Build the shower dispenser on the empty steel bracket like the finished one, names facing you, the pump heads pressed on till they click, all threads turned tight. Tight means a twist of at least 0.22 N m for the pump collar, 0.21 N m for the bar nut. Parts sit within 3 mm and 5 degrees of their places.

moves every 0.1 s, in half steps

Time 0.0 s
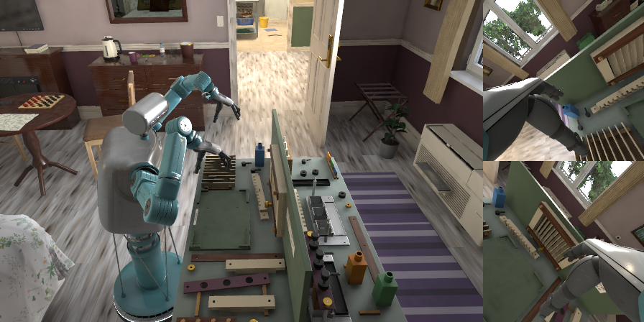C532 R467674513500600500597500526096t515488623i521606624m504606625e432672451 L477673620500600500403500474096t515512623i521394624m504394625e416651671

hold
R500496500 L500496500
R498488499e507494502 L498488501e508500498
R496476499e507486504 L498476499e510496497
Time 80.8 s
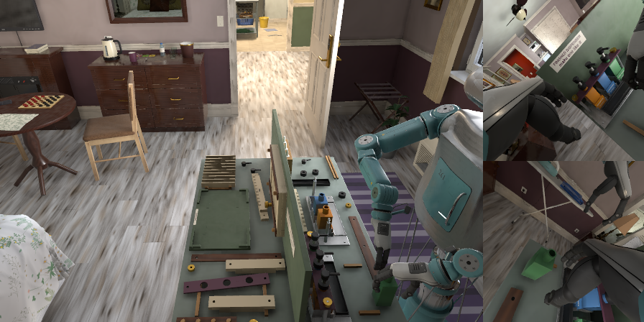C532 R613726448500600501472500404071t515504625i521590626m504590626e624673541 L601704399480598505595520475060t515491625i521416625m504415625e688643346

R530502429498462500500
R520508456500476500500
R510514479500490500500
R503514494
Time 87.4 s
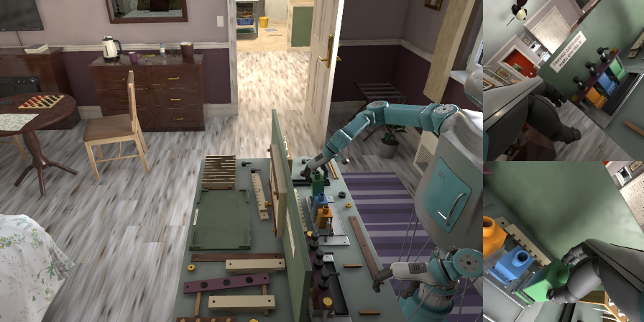C532 R579722559512599512401512499047t515510625i521572625m504573625e652661602 L601704399480598505595521475060t515491625i521416625m504415625e688643346

R500510500
R500504500
hold
hold
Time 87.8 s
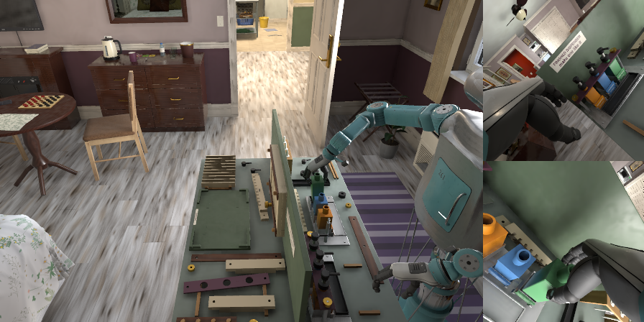C532 R579724559511599512401512499047t515510625i521572625m504573625e652661602 L601704399480598505595521475060t515491625i521416625m504415625e688643346

R498504496506500501500
R497512494510500501500
R500518496508500501500
R500520498
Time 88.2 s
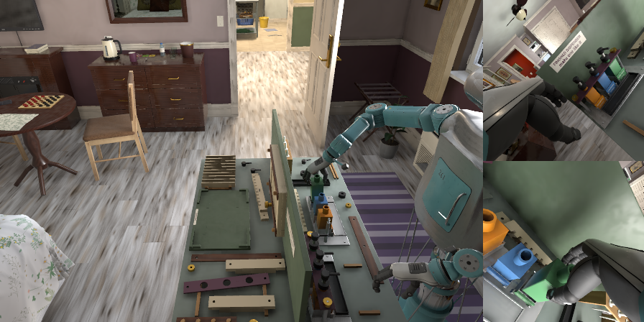C532 R579726558511598517401511500047t515510625i521572625m504573625e651663600 L601704399480598505595521475060t515491625i521416625m504415625e688643346

R500514500
hold
R496500496
R493500493
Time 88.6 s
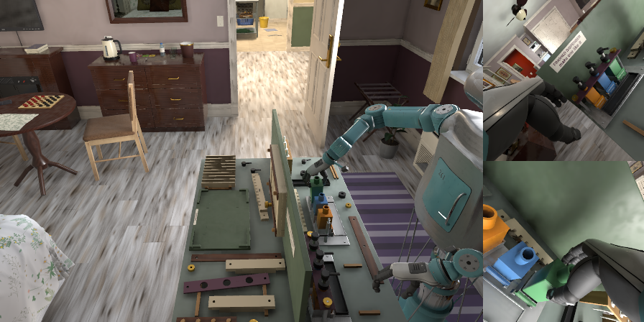C532 R579728558511598517401511500047t515510625i521572625m504573625e650664600 L601704399480598505595521475060t515491625i521416625m504415625e688643346

hold
R500502500496500502500
R507508507493500509500
R513516513489500513500
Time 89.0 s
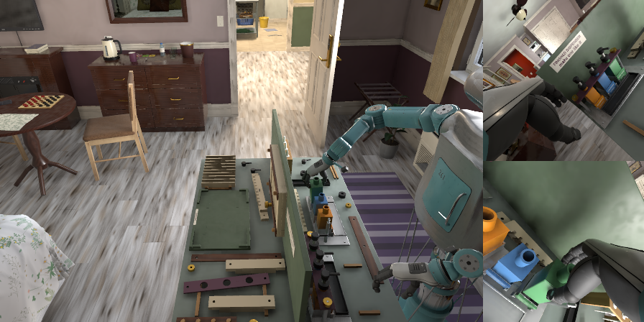C532 R579729558508599514400508499047t515510624i521572625m504572625e652664600 L601704399480598505595521475060t515491625i521416625m504415625e688643346

R516526517485500515500t502514499i499493499m501494498
R516534517485500513500
R511534513491500509500e523500514
R507530507494500505500
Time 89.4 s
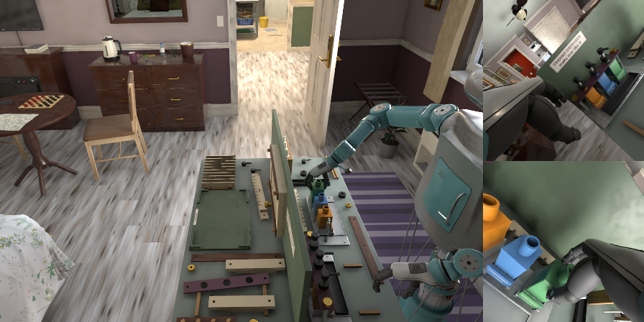C532 R581735561499600505400499499047t515510625i521572625m505572625e659665605 L601704399480598505595521475060t515491625i521416625m504415625e688643346

R502522504
R502514502
hold
hold
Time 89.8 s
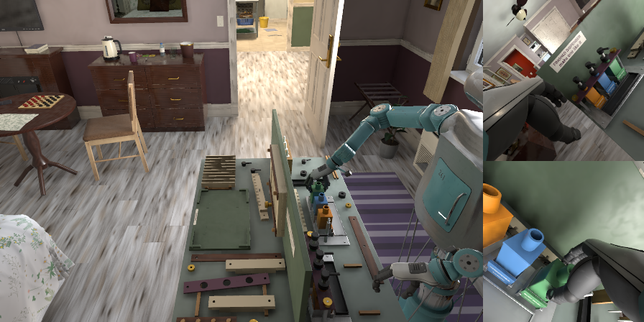C532 R582738561499600504400499499047t516510625i521572625m505572625e659666605 L601704399480598505595521475060t515491625i521416625m504415625e688643346

hold
Rt500507500i500496500m500497500
Rt501500500i500499500m500499500
Rt500499500i500501500m500501500
Rt500498500i500502500m500502500
Rt500498500i500502500m500502500
Rt500497500i500503500m500503500
Rt500494500i500512500m500512500
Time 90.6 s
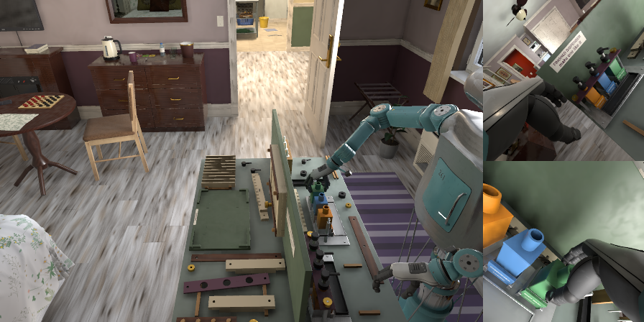C532 R582738561499600504400499499053t516507625i521575626m505575626e659666605 L601704399480598505595521475060t515491625i521416625m504415625e688643346

Rt500497500
Rt499500500
Rt500504500
hold
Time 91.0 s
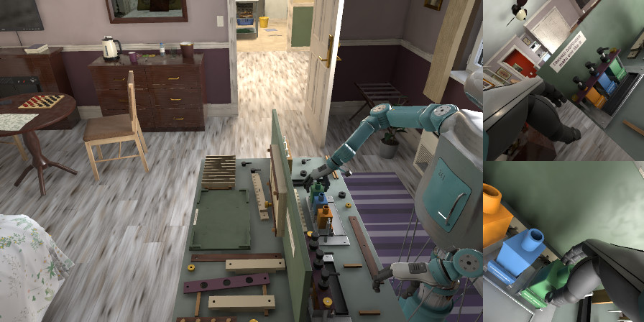C532 R582738561499600504400499499066t515505625i521586626m504586626e659666605 L601704399480598505595521475060t515491625i521416625m504415625e688643346

hold
R500488500t500501500
R500464500
R500434500
